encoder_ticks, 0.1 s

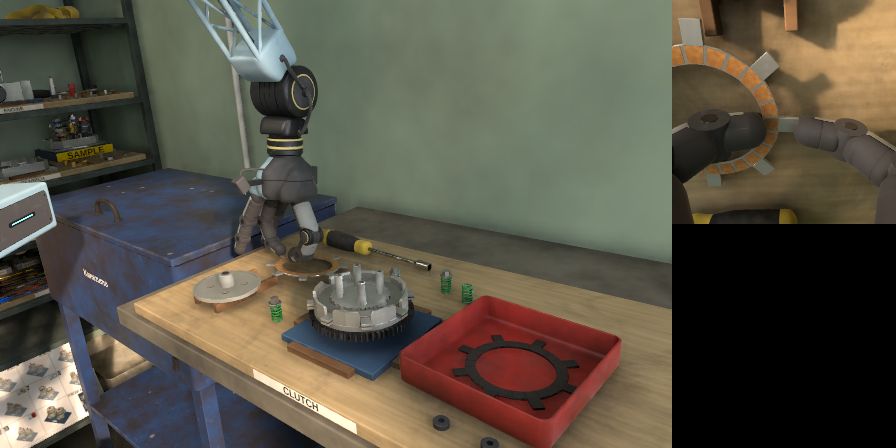R joints 1 39 34 115 -34 42 -80, 567 237 34, -8 -8 -99, -71 70 0, 19, tips 0 -24 158, 30 103 173, 0 18 160, -30 106 171. Torso joints 498. Camera 723 -590 371, -7 94 -32, 100 5 -7
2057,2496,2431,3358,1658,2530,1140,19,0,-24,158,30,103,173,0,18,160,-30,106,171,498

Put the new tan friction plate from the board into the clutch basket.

2068,2482,2440,3358,1669,2543,1130,4,0,-18,155,30,101,174,0,9,156,-30,102,173,498
